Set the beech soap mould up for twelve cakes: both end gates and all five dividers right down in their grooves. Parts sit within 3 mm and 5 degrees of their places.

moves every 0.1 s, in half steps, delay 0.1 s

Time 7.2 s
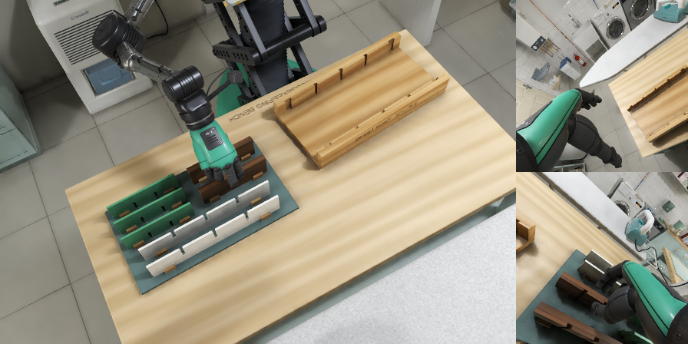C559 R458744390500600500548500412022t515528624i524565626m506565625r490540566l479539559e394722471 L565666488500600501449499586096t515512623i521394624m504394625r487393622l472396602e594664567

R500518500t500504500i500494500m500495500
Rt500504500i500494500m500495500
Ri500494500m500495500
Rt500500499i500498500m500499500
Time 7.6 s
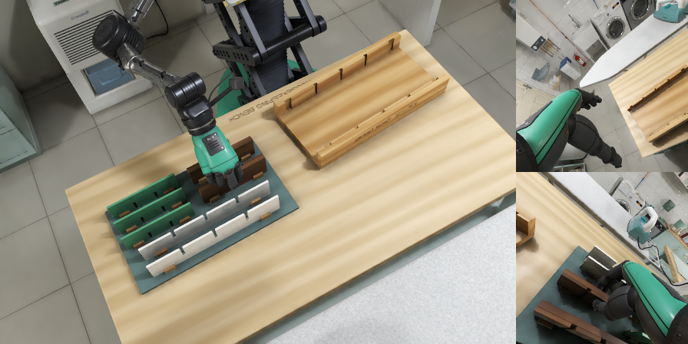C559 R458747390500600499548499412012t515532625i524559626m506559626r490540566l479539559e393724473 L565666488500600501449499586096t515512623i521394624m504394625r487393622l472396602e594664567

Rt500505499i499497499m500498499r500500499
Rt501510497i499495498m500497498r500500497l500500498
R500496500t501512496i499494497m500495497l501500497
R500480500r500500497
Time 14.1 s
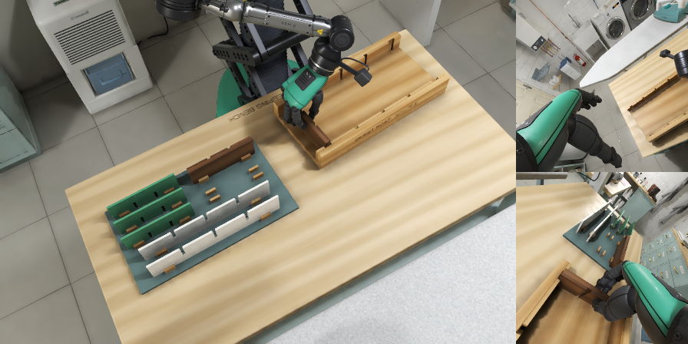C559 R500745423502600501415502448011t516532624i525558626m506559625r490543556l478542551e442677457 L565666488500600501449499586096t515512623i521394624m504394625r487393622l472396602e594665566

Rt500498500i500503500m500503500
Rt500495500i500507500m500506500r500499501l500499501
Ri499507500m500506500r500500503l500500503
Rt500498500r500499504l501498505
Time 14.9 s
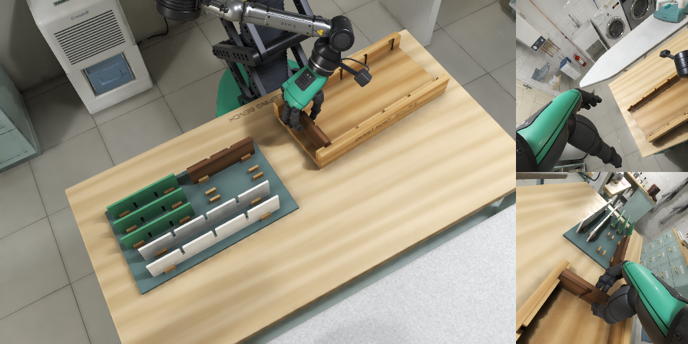C559 R500745423502600501415502448025t515527624i523567626m506566625r490541561l478540556e442677457 L565666488500600501449499586096t515512623i521394624m504394625r487393622l472396602e594665566

Rr500500502
Rr500500502
R500496500
R500478500
R499458499500498500500
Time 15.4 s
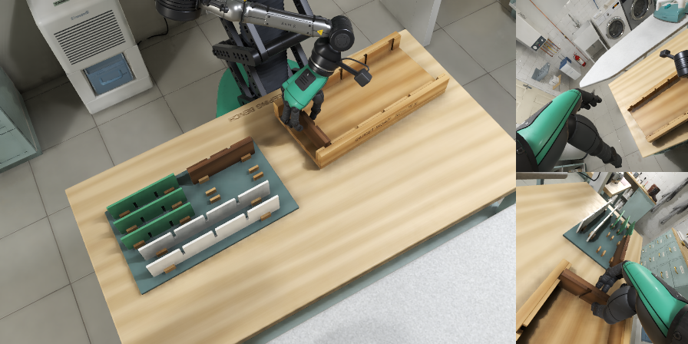C559 R500745423502600501415502448025t515527624i523567626m506566625r490540565l479539559e442677457 L565666488500600501449499586096t515512623i521394624m504394625r487393622l472396602e594665566

R487452496500490500500
R473456490500478500500e460474505
R465472484500470500500e442476507
R459490484500466500500
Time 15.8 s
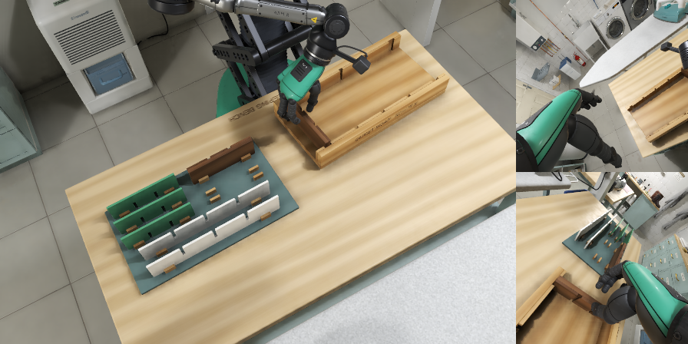C559 R498736422502600501419502441025t515527624i523567626m506566625r490540566l479539559e437673458 L565666488500600501449499586096t515512623i521394624m504394625r487393622l472396602e594665566

R458500483497464500500
R459500481497462500500
R459498481500464500500
R459498484500464500500
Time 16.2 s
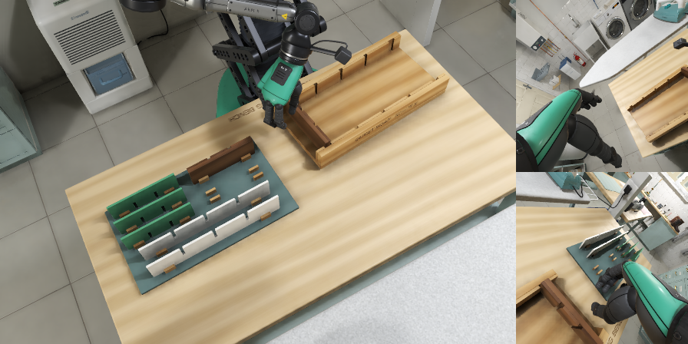C559 R489735418502600500439502421025t515527624i523567626m506566625r490540566l479539559e422672459 L565666488500600501449499586096t515512623i521394624m504394625r487393622l472396602e594665566

R459498484500464500500
R459500484499464501500
R459500481497464500500e436516521
R459498481499464499500e435518525
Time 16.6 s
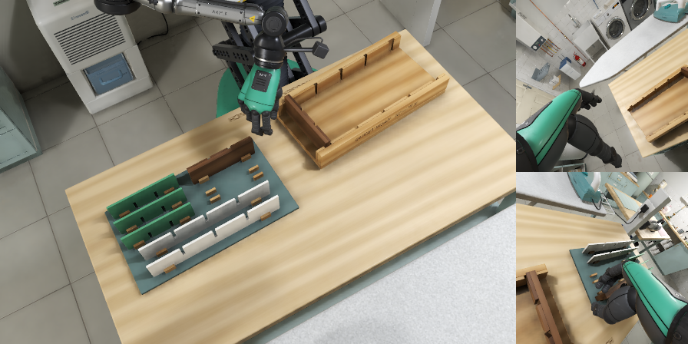C559 R480735415501600501462501407025t515527624i523567626m506566625r490540566l479539559e407675462 L565666488500600501449499586096t515512623i521394624m504394625r487393622l472396602e594665567

R458498483499464499500e435524528
R459500484500464500500
R461498483500464500500
R459498481497464500500
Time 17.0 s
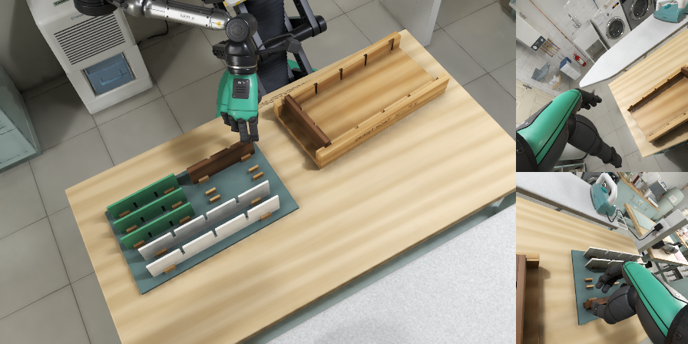C559 R471735411501600501489501401025t515527624i523567626m506566625r490540566l479539559e394680468 L565666488500600501449499586096t515512623i521394624m504394625r487393622l472396602e594665566

R458498483497464500500
R458498483500464500500
R459500481500464500500
R461504483500464500500
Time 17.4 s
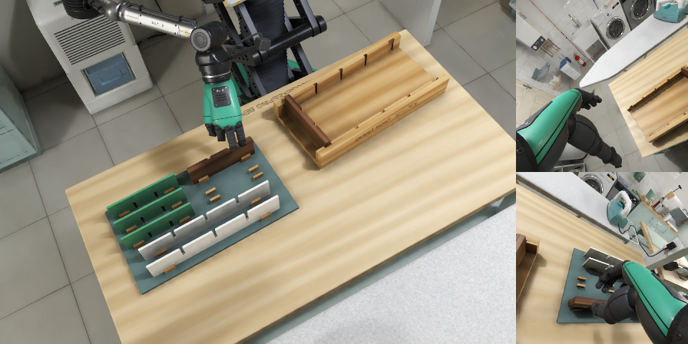C559 R461735407501600500517500401025t515527624i523567626m506566625r490540566l479539559e383687475 L565666488500600501449499586096t515512623i521394624m504394625r487393622l472396602e594665566

R462510484500466500500
R466514486497470500500
R476514490497478500500
R483512494500486500500
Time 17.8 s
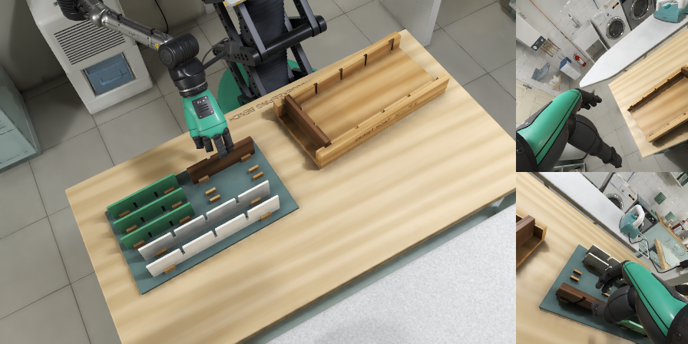C559 R453737404500600500541500409025t515527624i523567626m506566625r490540566l479539559e378693480 L565666488500600501449499586096t515512623i521394624m504394625r487393622l472396602e594665566

R492508497
hold
hold
hold
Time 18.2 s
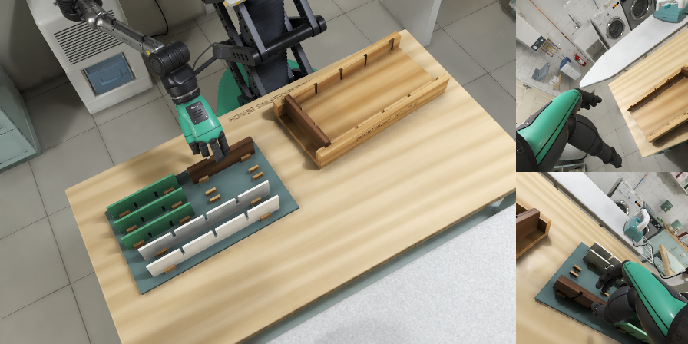C559 R451739403500600500547500412025t515527624i523567626m506566625r490540566l479539559e377694481 L565666488500600501449499586096t515512623i521394624m504394625r487393622l472396602e594665566

R503512500
R506526497500498500500
R504534499
R503536500t500503500i500496500m500498500
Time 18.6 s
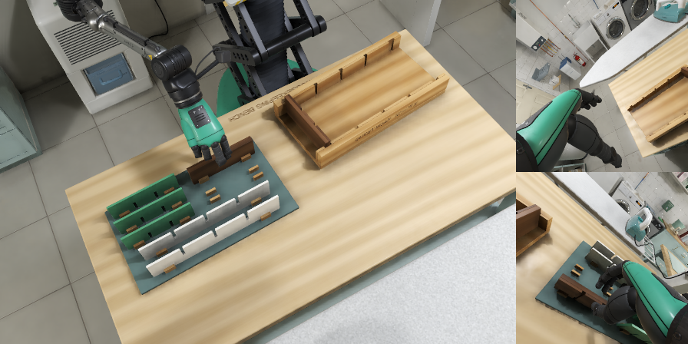C559 R452742403500600500548500412025t515527624i523567626m506566625r490540566l479539559e377694481 L565666488500600501449499586096t515512623i521394624m504394625r487393622l472396602e594665566

R501530501t500505500i500494500m500495500
R500522500t500505500i500494500
R500512500t500504500i500494500m500495500
Rt500504500i500494500m500495500
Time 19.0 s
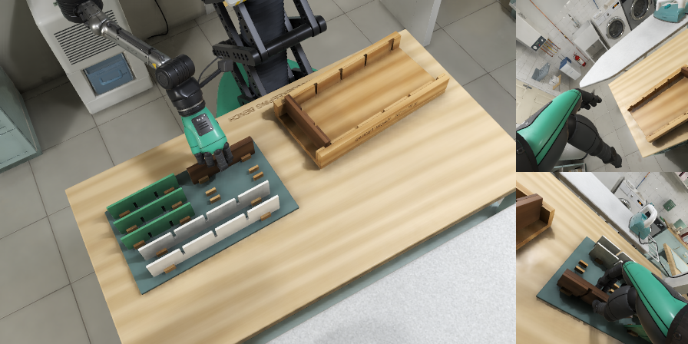C559 R452748403500600500548500412015t516531624i524561626m506562625r490540566l479539559e377695481 L565666488500600501449499586096t515512623i521394624m504394625r487393622l472396602e594665566

Rt499504500i500493500m500495500
Rt499500500i500499499m500495500
Rt500504498i499496498m500499499
Rt501510497i499495498m500498498r500501499l500501499
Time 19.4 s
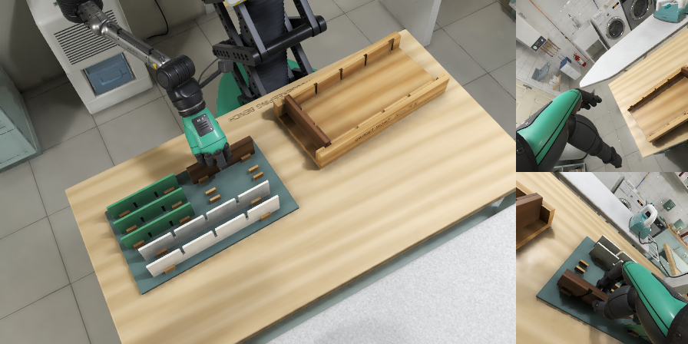C559 R452749403500600500548500412011t515531625i524557626m506557626r490540566l479539559e377695481 L565666488500600501449499586096t515512623i521394624m504394625r487393622l472396602e594665566

R500496500t501515496i499493498m500497498r500500497l501500497
R500480500l501500497
R500456500t501512496m499495498r500500497l501500497
R501428501i498492497r500500497l500500497
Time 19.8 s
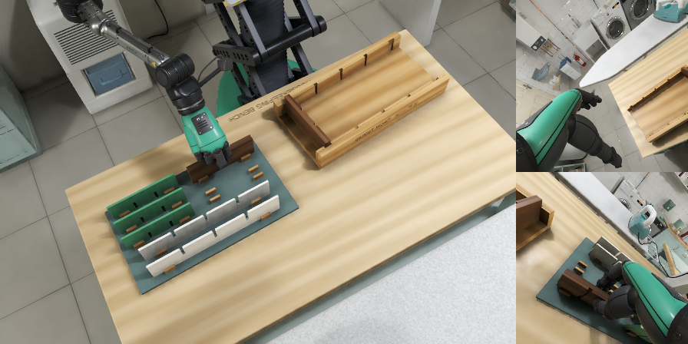C559 R452746403500600500548500412010t515533624i524558626m507558625r490540563l479539556e377695481 L565666488500600501449499586096t515512623i521394624m504394625r487393622l472396602e594665566

R507412504500496500500r500500497
R534430520500486500500r500500497l500500498
R565460537500474500500
R582484546499466501500t502512497i499493498r500501498l500501498
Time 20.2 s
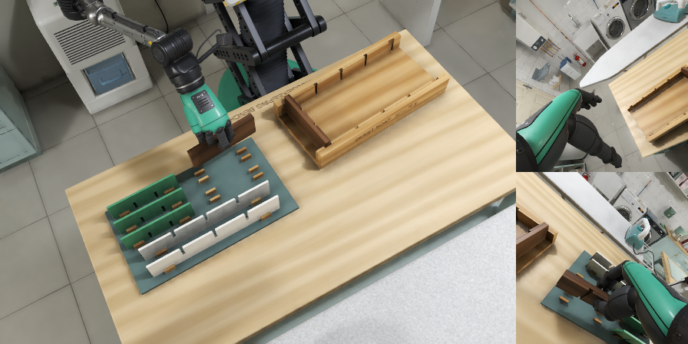C559 R457731405500600500554499416009t515533624i524557626m506558625r490540559l479539553e378692480 L565666488500600501449499586096t515512623i521394624m504394625r487393622l472396602e594665566

R585496549499464501500e527474479
R586498550500464500500
R585498549499466499500r499501499l500501499
R585500549499466499500
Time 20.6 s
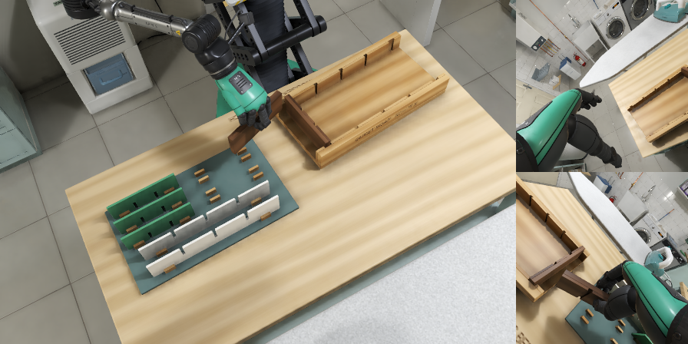C559 R476729415499600499574500433009t515533624i524557626m506558625r490541558l479540552e384687474 L565666488500600501449499586096t515512623i521394624m504394625r487393622l472396602e594664567

R586500550500464500500
R586500550500464500500r500501499l500501500e550472471
R585498549500464497500e554472472
R585498549500464497500
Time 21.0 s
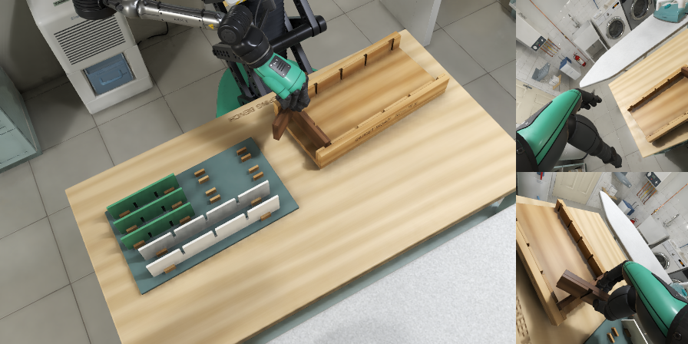C559 R495730426499600498590500456009t515533624i524557626m506558625r490542556l478541551e394682468 L565666488500600501449499586096t515512623i521394624m504394625r487393622l472396602e594664567

R585500549499464499500
R587500549499466499500
R587498549500466500500e572486476
R585498549500464500500e574486481
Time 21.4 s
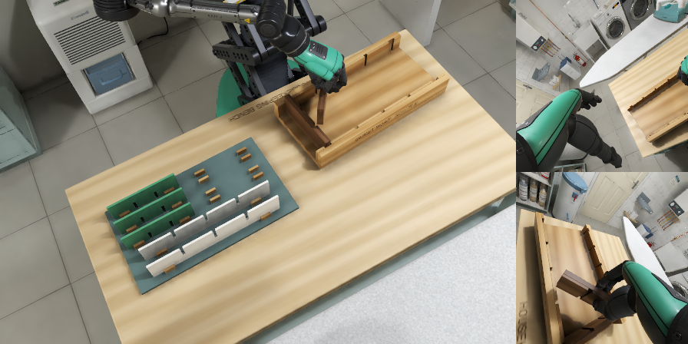C559 R514730436500600497598499481009t515533624i524557626m506558625r490542556l478542551e407678461 L565666488500600501449499586096t515512623i521394624m504394625r487393622l472396602e594664567

R585498549499464499500
R585498549499464499500
R583500550499466499500
R585498549500466497500e585506495
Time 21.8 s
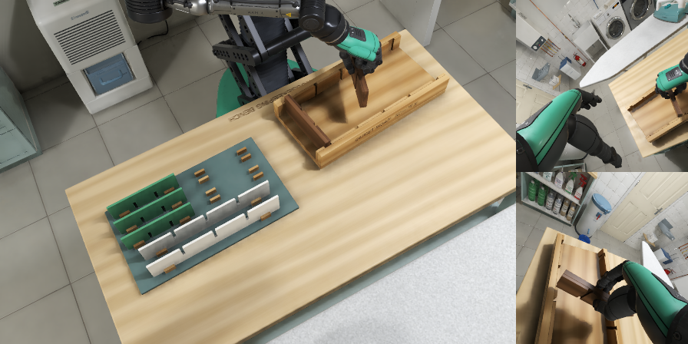C559 R533730446500600496600500509009t515533624i524557626m506558625r490542556l478542551e425677457 L565666488500600501449499586096t515512623i521394624m504394625r487393622l472396602e594664566

R586498550500464497500
R586498550499464499500t503512496r500501499
R585500549499466499500
R578500544499468499500e589518519
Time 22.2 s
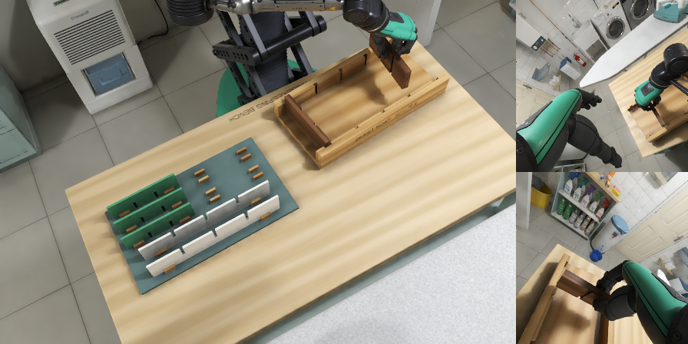C559 R553729456501600496593500535009t515533624i524557626m506558625r490543556l478542551e445680456 L565666488500600501449499586096t515512623i521394624m504394625r487393622l472396602e594664567

R566504539499472499500e579512523
R546508527499482499500
R528510517499488499500
R513506507
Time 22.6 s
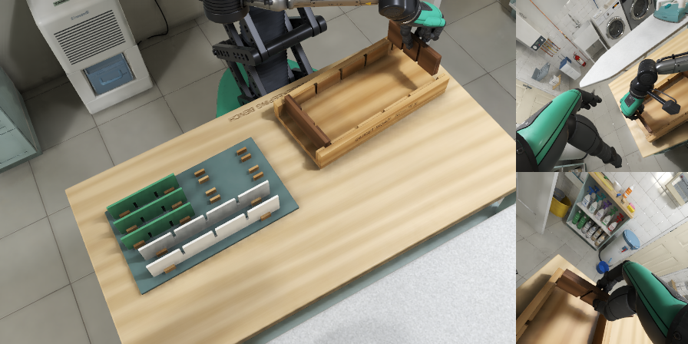C559 R566731463502600496586500552009t516533624i524557626m506558625r490543556l478542551e463684461 L565666488500600501449499586096t515512623i521394624m504394625r487393622l472396602e594664566

hold
Ri498492497
hold
R499500501501500499500
